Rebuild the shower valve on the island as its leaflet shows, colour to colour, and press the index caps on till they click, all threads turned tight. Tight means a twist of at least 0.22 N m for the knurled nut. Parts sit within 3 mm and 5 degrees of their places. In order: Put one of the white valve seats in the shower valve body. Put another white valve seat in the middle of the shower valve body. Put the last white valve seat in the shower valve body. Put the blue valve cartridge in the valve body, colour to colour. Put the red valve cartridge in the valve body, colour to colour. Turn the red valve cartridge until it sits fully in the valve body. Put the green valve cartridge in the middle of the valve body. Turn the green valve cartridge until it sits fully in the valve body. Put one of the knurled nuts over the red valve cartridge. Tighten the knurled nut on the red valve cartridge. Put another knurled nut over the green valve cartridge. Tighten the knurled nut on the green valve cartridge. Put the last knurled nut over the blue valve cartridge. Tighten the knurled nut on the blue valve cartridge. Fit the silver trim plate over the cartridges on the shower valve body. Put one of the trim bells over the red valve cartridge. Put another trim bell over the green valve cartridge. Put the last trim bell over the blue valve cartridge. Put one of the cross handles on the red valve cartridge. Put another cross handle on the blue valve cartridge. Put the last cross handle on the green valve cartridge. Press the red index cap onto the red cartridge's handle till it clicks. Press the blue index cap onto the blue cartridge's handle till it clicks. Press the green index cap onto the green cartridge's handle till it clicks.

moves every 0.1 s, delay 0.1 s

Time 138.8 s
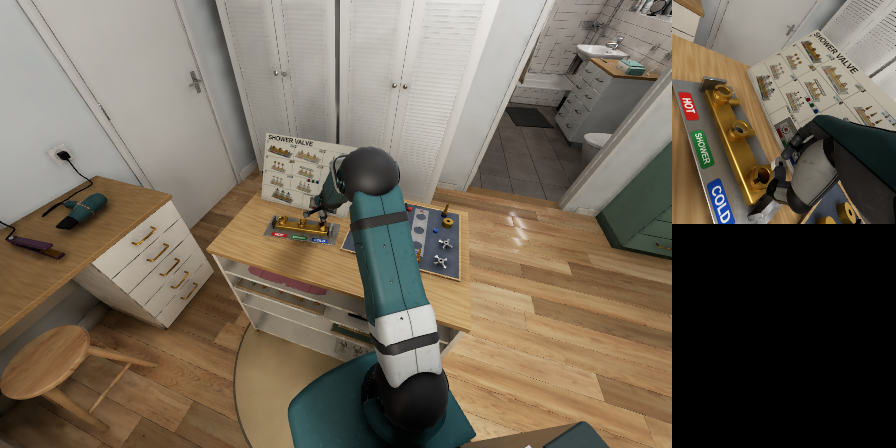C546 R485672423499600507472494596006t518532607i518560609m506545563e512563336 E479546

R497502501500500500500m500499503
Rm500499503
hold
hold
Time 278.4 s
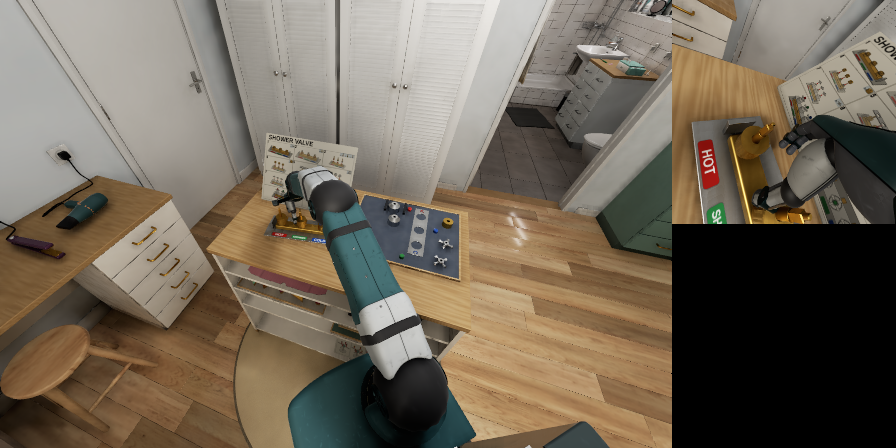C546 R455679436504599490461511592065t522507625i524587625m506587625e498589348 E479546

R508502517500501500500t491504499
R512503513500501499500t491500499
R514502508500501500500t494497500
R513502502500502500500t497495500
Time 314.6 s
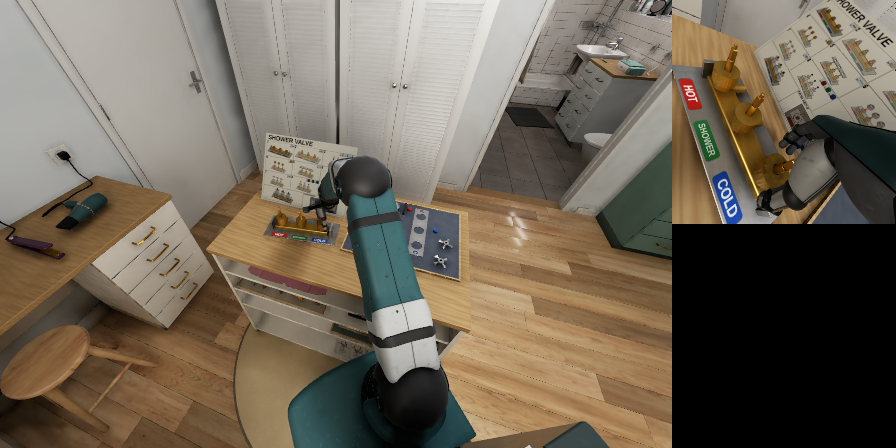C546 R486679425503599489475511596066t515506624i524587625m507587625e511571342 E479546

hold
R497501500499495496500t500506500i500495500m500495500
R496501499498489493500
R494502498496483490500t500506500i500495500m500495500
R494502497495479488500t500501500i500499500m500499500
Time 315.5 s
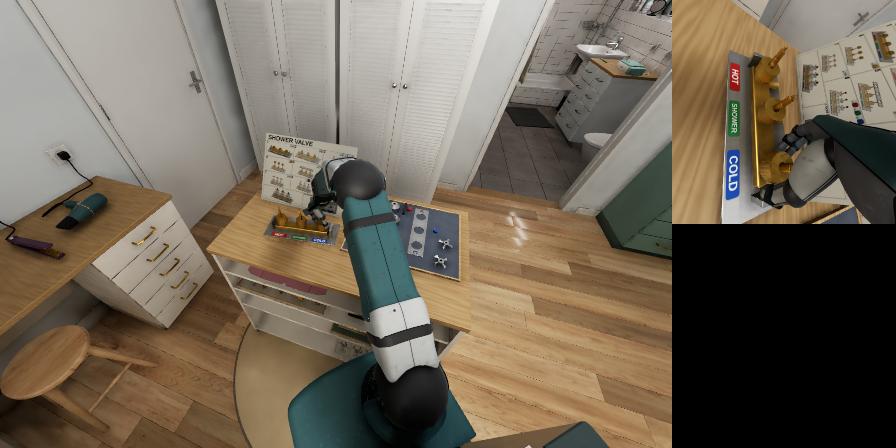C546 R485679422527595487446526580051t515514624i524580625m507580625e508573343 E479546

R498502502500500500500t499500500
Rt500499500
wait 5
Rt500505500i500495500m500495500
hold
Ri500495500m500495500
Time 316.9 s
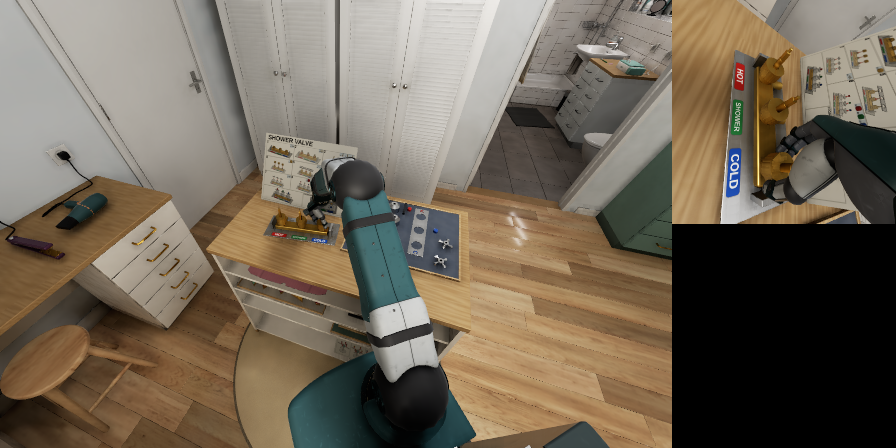C546 R485679422527595487446526580036t515521624i524572626m507571626e508573343 E479546

Rt500509499i499495499m500496499
Rt501518496i499490498m500492497
Rt502524494i499487497m499489496
R499502503499505502500t502522494
R499501503497514505500t502523494i498487497m499488496
R500501504496520507500
R501501504496521507500
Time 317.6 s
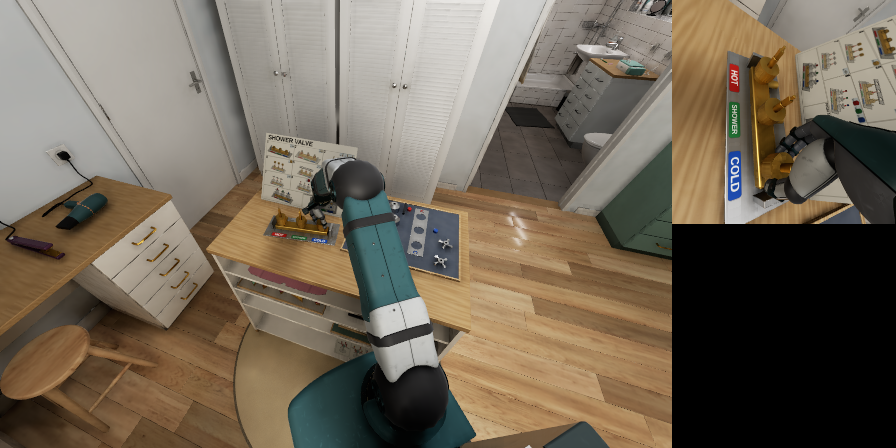C546 R484679422520596481456526586034t513522624i524571625m506570625e509574343 E479546

R502501503497522507500t506524493
R503501503498522508500
R503501503498522508500
R503501502498522508500
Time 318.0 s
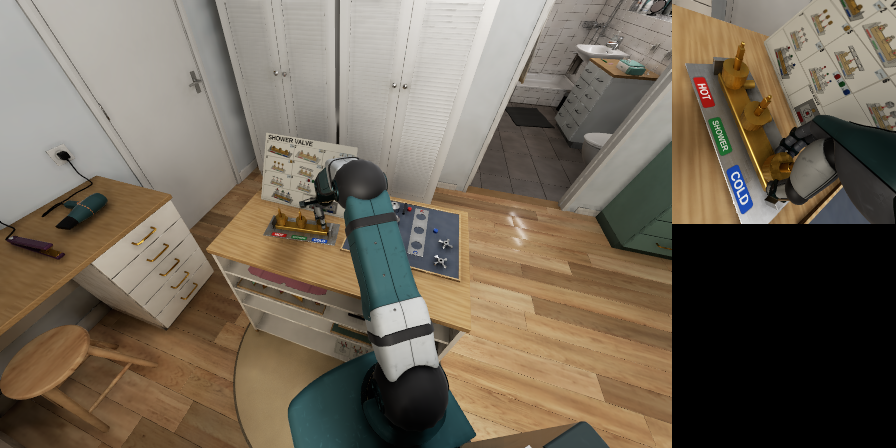C546 R485679422498597474486525596034t510522624i524570625m506571625e510573343 E479546

R503502502499522508500t510524494
R503502501500523509500
R502502501500522509500
R502502500501522509500t512524494
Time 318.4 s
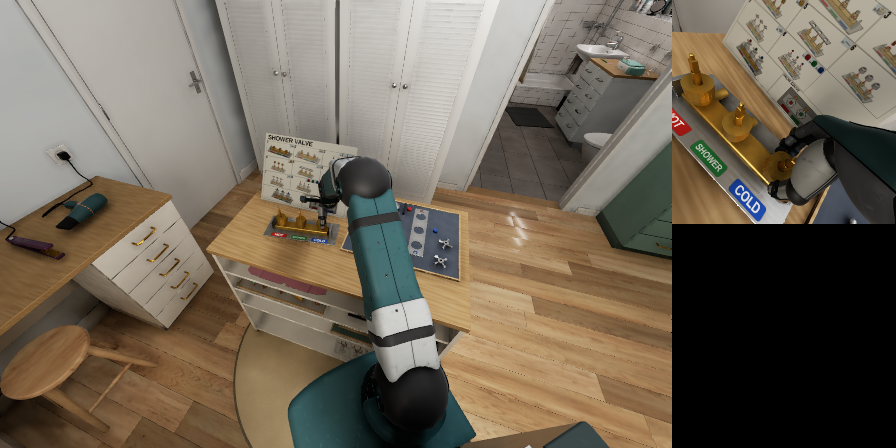C546 R485679422479595477510525596033t510522624i524569625m506571625e512571342 E479546

R503502500502522510500
R503503499502521511500
R502503499503520511500t514524493m500487496
R502503499504520512500
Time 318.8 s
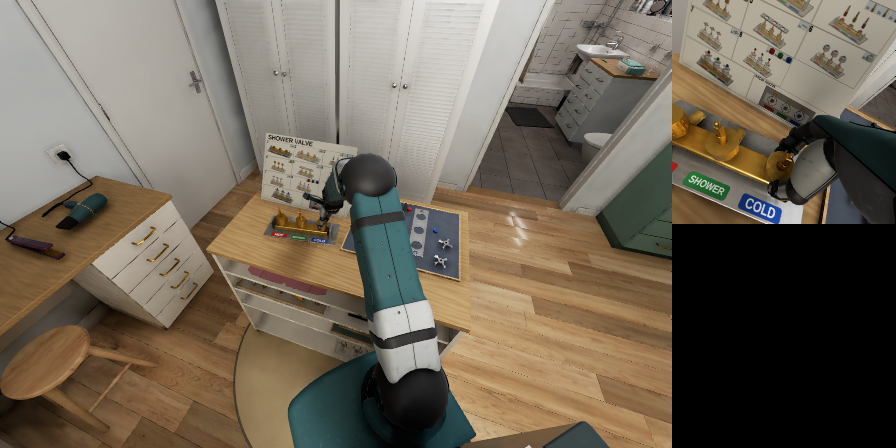C546 R485679422459591491535525590033t510522624i524569625m506572625e513568340 E479546

R501503499504516510500
Rt515523494m499486496
hold
R498502502499501500500
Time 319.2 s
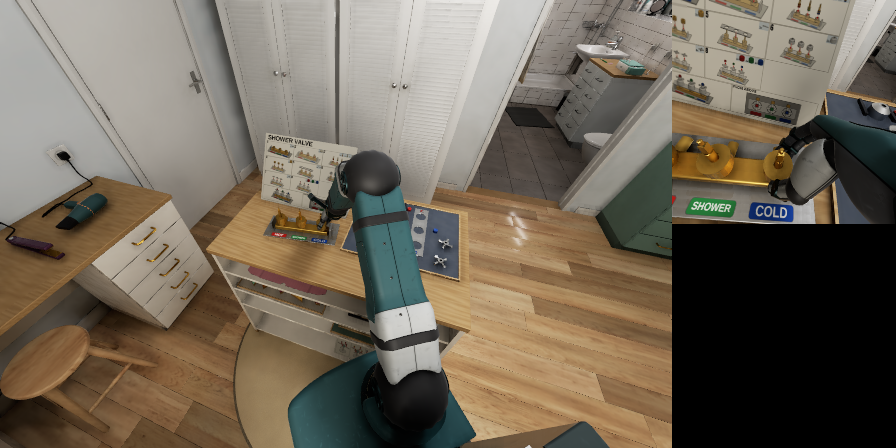C546 R486679422449586503547525584033t510523624i524570625m507572625e513566339 E479546

Rt517523494i497488497
R498503502t509512498i499494499m499493498
Rt499500500i500499500m500499500
Rt500498500i500502500m500502500
Rt501496500i500504500m500504500
R497502502498496496500t503492500i500509500m500508500
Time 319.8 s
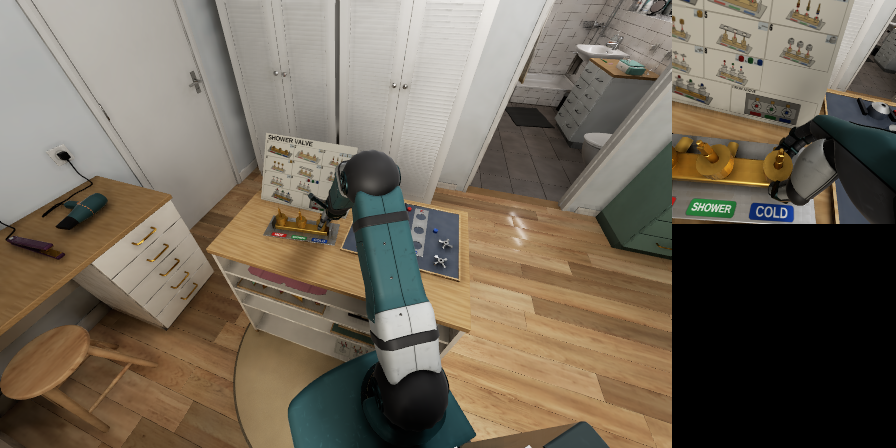C546 R486679422449586503548526584037t508521624i524572626m507574625e514567340 E479546

R496501504495487491500t505492501i500508500m500509500
R495501505494480487500t504495501i499505500m500504500
R495501505494477486500t503499500m500499500
R495501504496476487500t502501500m500498500
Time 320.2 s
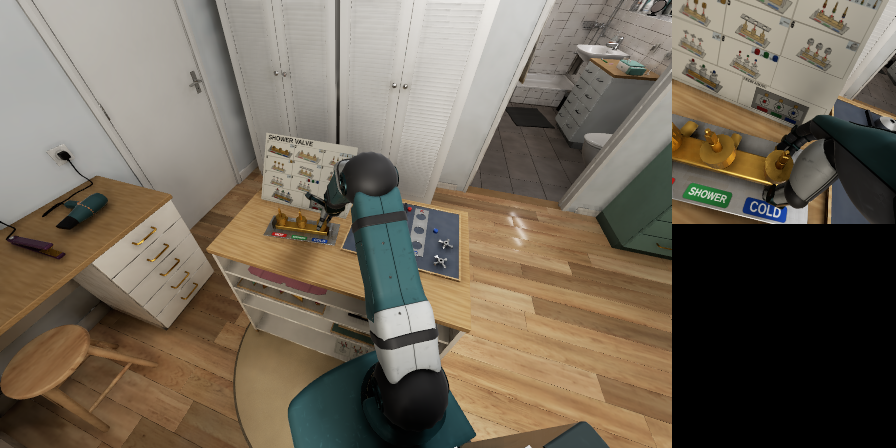C546 R486679422465593485528526592052t514513624i524580626m506581625e513569341 E479546

R495500504497476488500
R495500503498476489500
R495502503499476489500
R494501503500475490500
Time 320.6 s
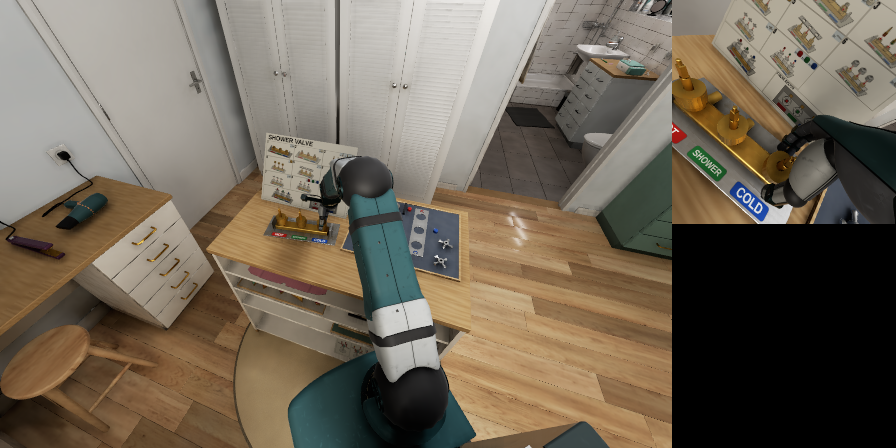C546 R485679422490596474497526596051t515514624i524580626m506580625e511572343 E479546

R494501502501475490500
R495502501502475490500
R495502501503475491500
R496502501502481493500
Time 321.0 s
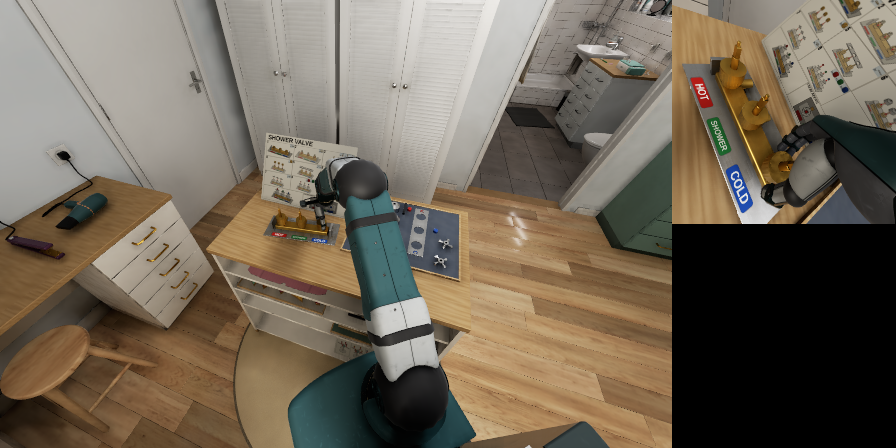C546 R485679422511596476469526591051t515514624i524580626m506580625e509574344 E479546

R497501502501491497500
hold
R498501502500500500500
hold
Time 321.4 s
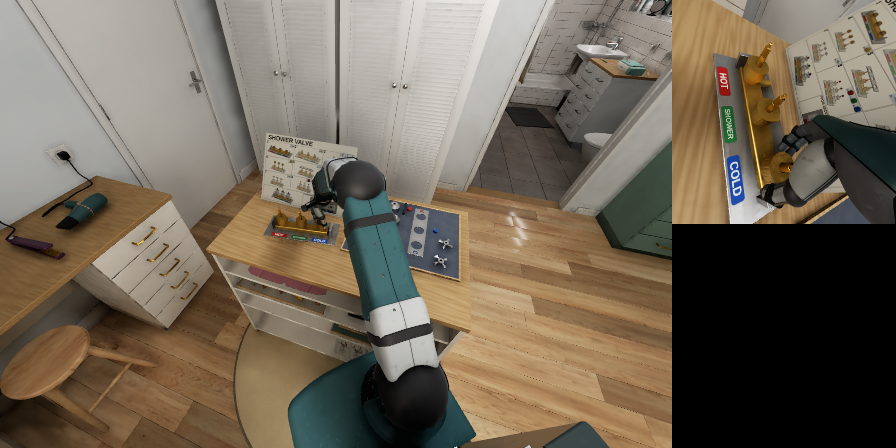C546 R485679422518596480458526587051t515514624i524580626m506580625e509574343 E479546

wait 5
Rt500505500i500495500m500495500
hold
Ri500495500m500495500
Rt500504500i500494500m500495500
Rt500504500i500494500m500495500
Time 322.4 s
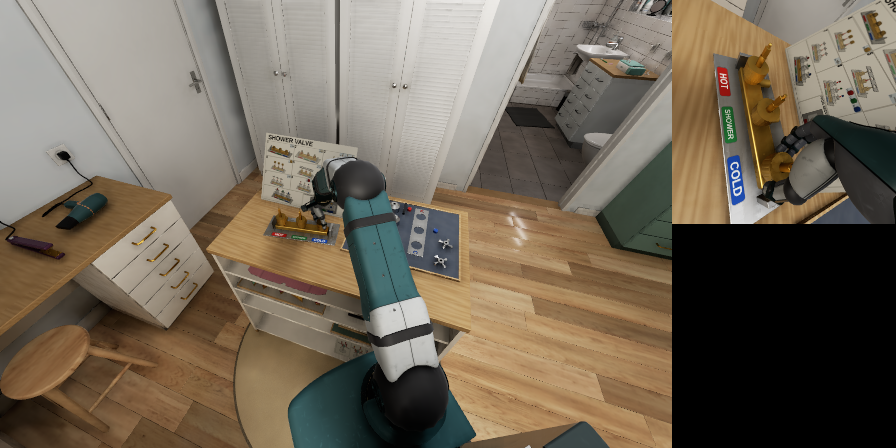C546 R485679422518596480458526587041t515519624i524575626m506574625e509574343 E479546

Rt500504500i500494500m500495500
Rt500504499i500497499m500498499
R499502502t501514497i499493498m500495498
Rt502522494i499489497m500491496
Rt502523494i499488497m499490497
R499501503499505501500t502523494i499487497m499489497
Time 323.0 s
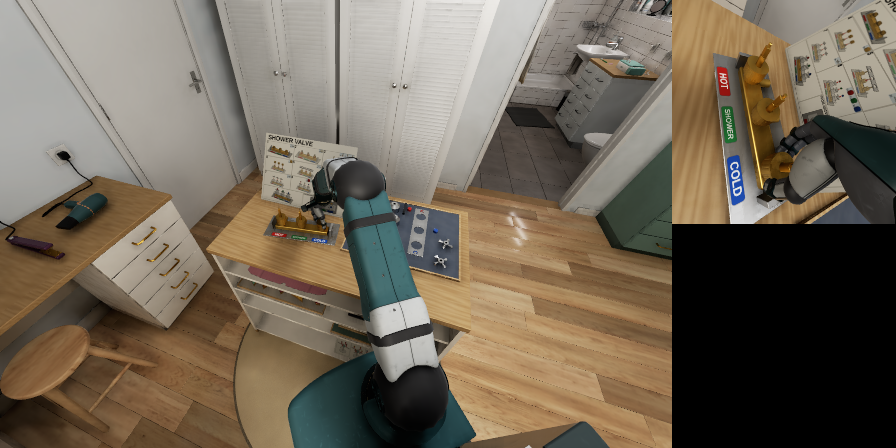C546 R485679422518596480459526587035t516522624i524571625m506571625e509574343 E479546

R500501503498513504500t501523494
R501501504498518506500i498487497
R501501503498520507500t503523494m500490497
R502501503498520507500
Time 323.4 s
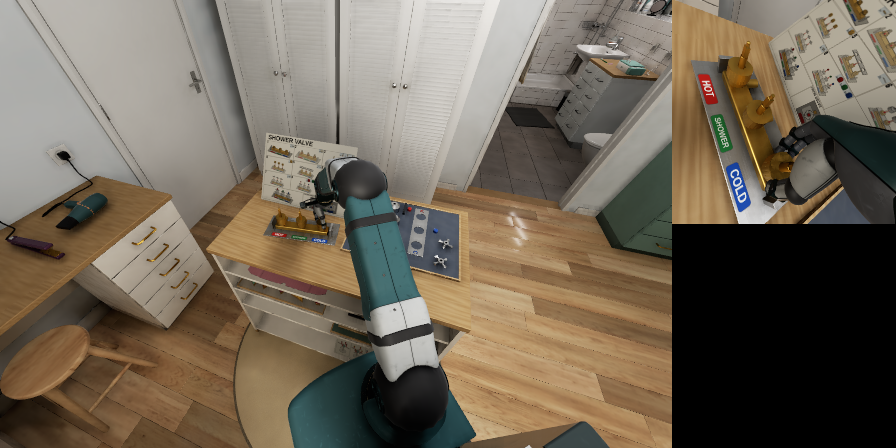C546 R485679422502597474481526595033t510522624i525569625m506571625e510573343 E479546

R502501503498520507500t507523494
R503501502499520507500t509523494
R503502502499520508500t512523494
R503502502500520508500
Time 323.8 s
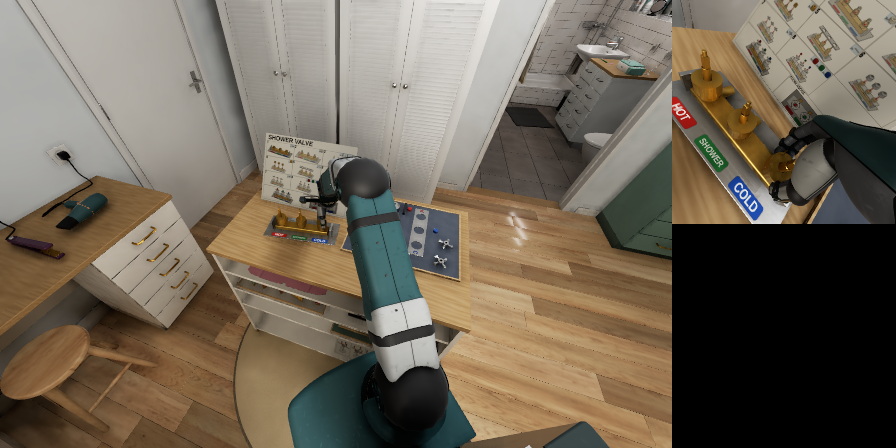C546 R485679422485596475503526597033t507522623i525569625m507572625e511572343 E479546

R504502501500520508500t515523494m499488496
R502502501500516506500
R500502502500508503500
Rt517523494i497488497m500490497
